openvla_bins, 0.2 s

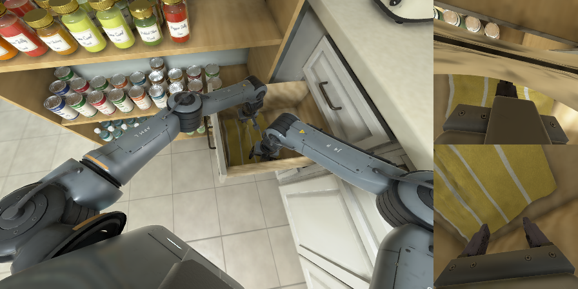R 204 64 696, -1 41 91, 97 22 -9, 72. L 152 -139 819, 0 17 99, 98 -19 3, 2. Base. Head 31 69. Camera 1184, 0 -36 -93

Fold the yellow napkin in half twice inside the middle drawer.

126 129 132 126 120 108 195 126 127 124 125 145 143 0 128 128 128 128 128
